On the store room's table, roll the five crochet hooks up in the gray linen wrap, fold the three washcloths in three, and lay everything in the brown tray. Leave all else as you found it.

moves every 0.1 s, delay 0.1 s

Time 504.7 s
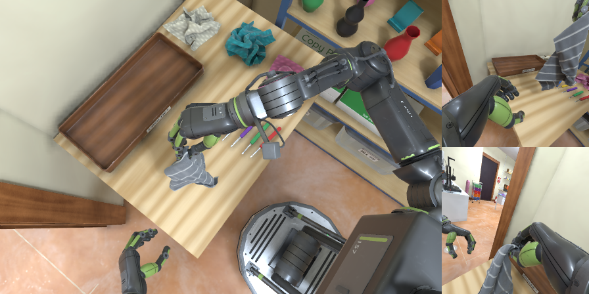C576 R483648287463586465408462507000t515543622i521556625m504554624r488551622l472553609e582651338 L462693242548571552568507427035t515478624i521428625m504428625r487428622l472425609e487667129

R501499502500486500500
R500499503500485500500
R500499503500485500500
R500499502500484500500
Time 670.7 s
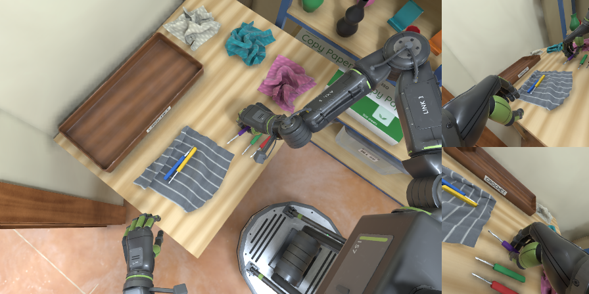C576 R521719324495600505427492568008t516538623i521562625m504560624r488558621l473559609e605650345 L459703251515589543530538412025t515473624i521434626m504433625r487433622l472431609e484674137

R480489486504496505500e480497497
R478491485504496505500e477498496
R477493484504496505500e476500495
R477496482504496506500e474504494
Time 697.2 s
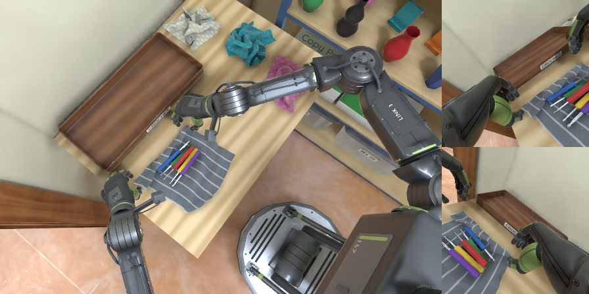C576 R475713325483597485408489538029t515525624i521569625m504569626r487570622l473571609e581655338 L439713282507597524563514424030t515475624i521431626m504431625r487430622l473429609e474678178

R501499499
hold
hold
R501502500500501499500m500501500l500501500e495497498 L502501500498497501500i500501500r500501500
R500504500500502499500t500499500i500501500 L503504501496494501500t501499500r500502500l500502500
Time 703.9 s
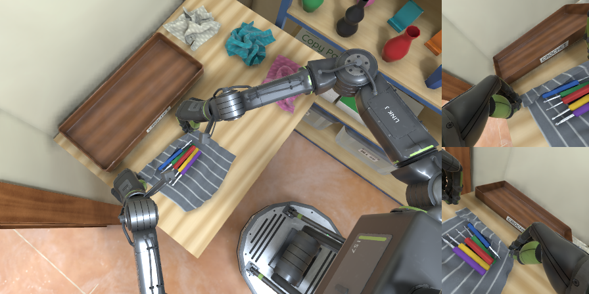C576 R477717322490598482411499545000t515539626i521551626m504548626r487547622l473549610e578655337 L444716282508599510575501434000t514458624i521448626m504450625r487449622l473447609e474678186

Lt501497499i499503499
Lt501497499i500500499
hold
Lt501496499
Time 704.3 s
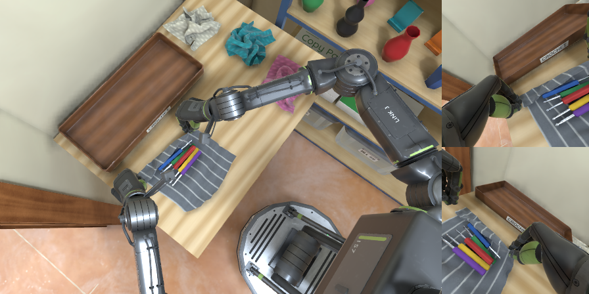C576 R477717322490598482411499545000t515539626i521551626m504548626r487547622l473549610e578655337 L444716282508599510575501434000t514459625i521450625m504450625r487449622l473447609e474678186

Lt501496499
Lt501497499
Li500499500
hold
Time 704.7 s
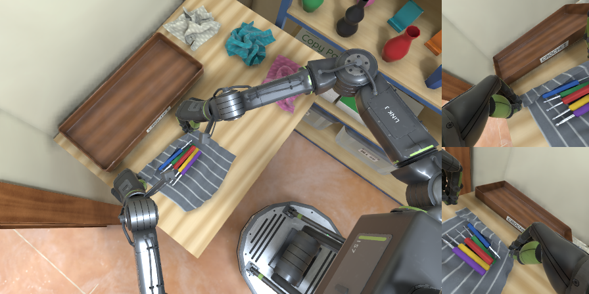C576 R477717323490598482411499545000t515539626i521551626m504548626r487547622l473549610e578655337 L444716282508599510575501434000t514460625i521451625m504450625r487449622l473447609e474678186

hold
hold
hold
hold
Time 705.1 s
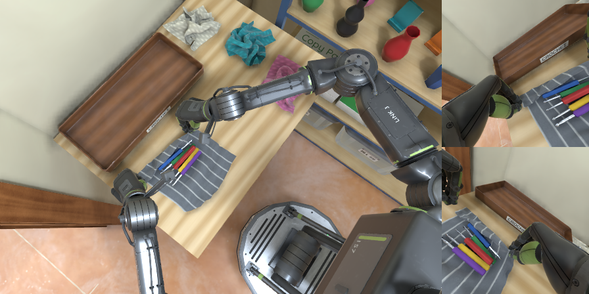C576 R477717323490598482411499545000t515539626i521551626m504548626r487547622l473549610e578655337 L444716282508599510575501434000t514460625i521451625m504450625r487449622l473447609e474678186

hold
Lt500497499
hold
hold
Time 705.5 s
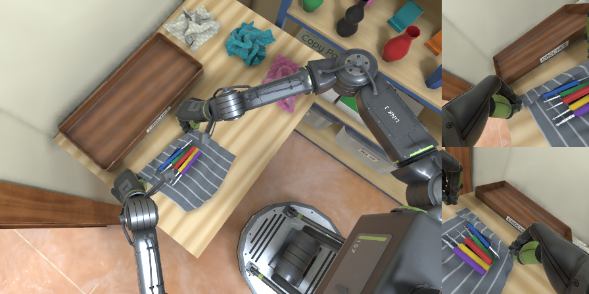C576 R477717322490598482411499545000t515539626i521551626m504548626r487547622l473549610e578655337 L444716282508599510575501434000t514460625i521451625m504450625r487449622l473447609e474678186

hold
hold
Li501499500
hold
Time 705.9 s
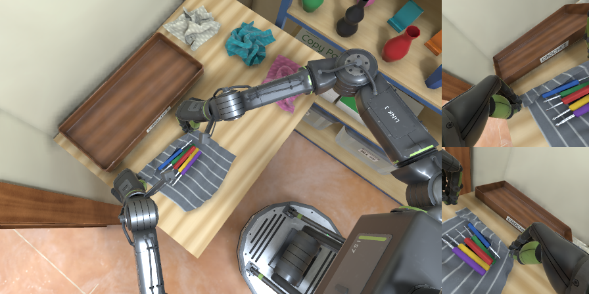C576 R477717323490598482411499545000t515539626i521551626m504548626r487547622l473549610e578655337 L444716282508599510575501434000t514460625i521451625m504450625r487449622l473447609e474678186

hold
Li500498500
hold
hold
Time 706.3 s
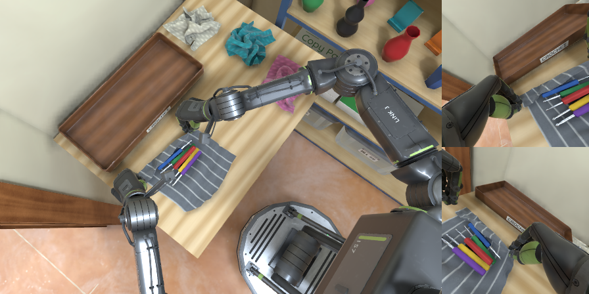C576 R477717322490598482411499545000t515539626i521551626m504548626r487547622l473549610e578655337 L444716282508599510575501434000t514460625i522451625m504450625r487449622l473447609e474678186

hold
hold
hold
hold
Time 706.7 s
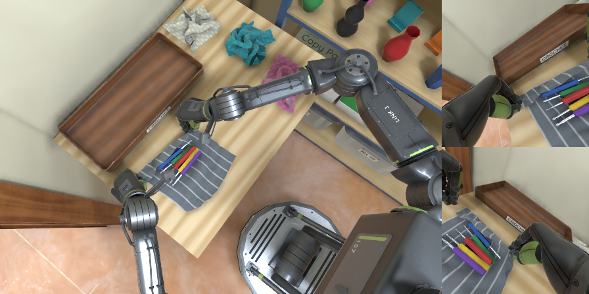C576 R477717322490598482411499545000t515539626i521552626m504548626r487547622l473549610e578655337 L444716282508599510575501434000t514460625i521451625m504450625r487449622l473447609e474678186

hold
hold
hold
hold
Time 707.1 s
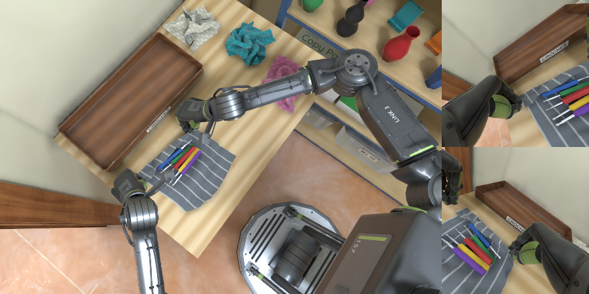C576 R477717322490598482411499545000t515539626i521552626m504548626r487547622l473549610e578655337 L444716282508599510575501434000t514460625i521451625m504450625r487449622l473447609e474678186

hold
hold
hold
hold
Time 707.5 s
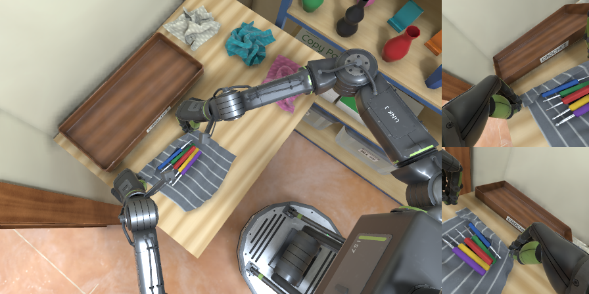C576 R477717322490598482411499545000t515539626i521552626m504548626r487547622l473549610e578655337 L444716282508599510575501434000t514460625i521451625m504450625r487449622l473447609e474678186

hold
hold
hold
hold
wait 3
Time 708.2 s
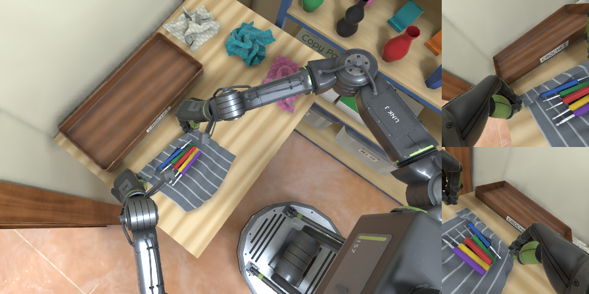C576 R477717322490598482411499545000t515539626i521552626m504548626r487547622l473549610e578655337 L444716282508599510575501434000t514460625i521451625m504450625r487449622l473447609e474678186

hold
hold
hold
hold
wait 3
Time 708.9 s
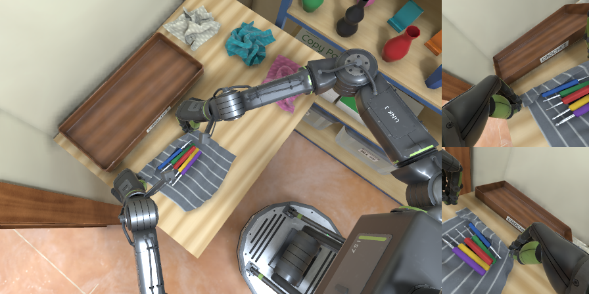C576 R477717322490598482411499545000t515539626i521552626m504548626r487547622l473549610e578655337 L444716282508599510575501434000t514460625i521451625m504450625r487449622l473447609e474678186

hold
hold
hold
hold
hold
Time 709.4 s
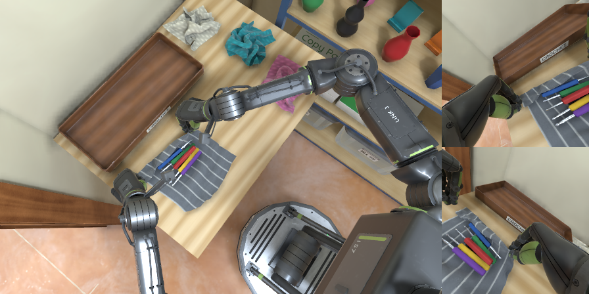C576 R477717322490598482411499545000t515539626i521552626m504548626r487547622l473549610e578655337 L444716282508599510575501434000t514460625i521451625m504450625r487449622l473447609e474678186

hold
hold
hold
hold
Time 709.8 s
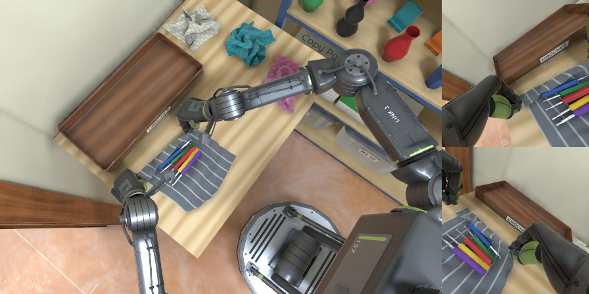C576 R477717322490598482411499545000t515539626i521552626m504548626r487547622l473549610e578655337 L444716282508599510575501434000t514460625i521451625m504450625r487449622l473447609e474678186

hold
hold
hold
hold
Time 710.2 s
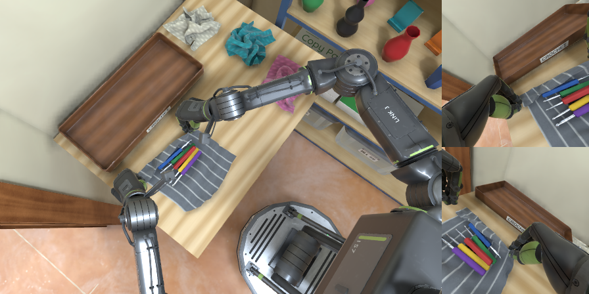C576 R477717322490598482411499545000t515539626i521551626m504548626r487547622l473549610e578655337 L444716282508599510575501434000t514460625i521451625m504450625r487449622l473447609e474678186

hold
hold
hold
hold
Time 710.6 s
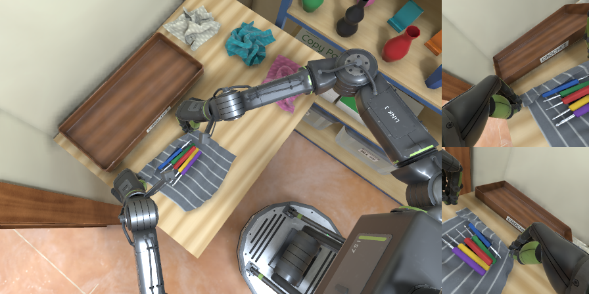C576 R477717322490598482411499545000t515539626i521552626m504548626r487547622l473549610e578655337 L444716282508599510575501434000t514460625i522451625m504450625r487449622l473447609e474678186

hold
hold
hold
hold
hold
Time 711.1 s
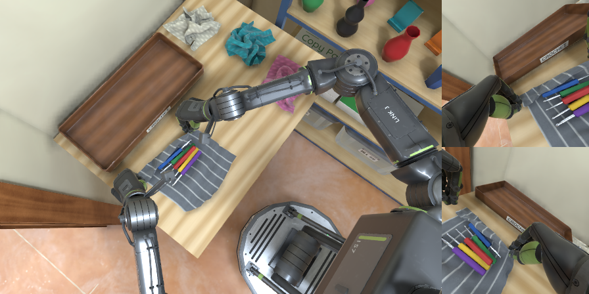C576 R477717322490598482411499545000t515539626i521551626m504548626r487547622l473549610e578655337 L444716282508599510575501434000t514460625i522451625m504450625r487449622l473447609e474678186

hold
hold
hold
hold
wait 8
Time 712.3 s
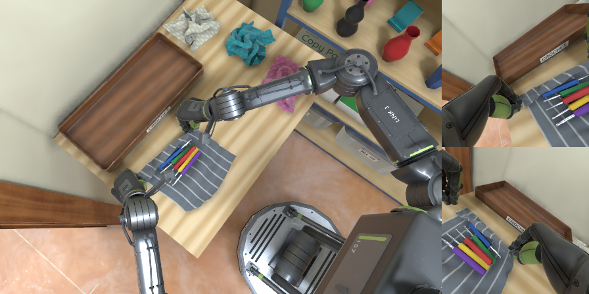C576 R477717322490598482411499545000t515539626i521552626m504548626r487547622l473549610e578655337 L444716282508599510575501434000t514460624i522450625m504450625r487449622l473447609e474678186

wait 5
Li500499500
hold
hold
hold
hold
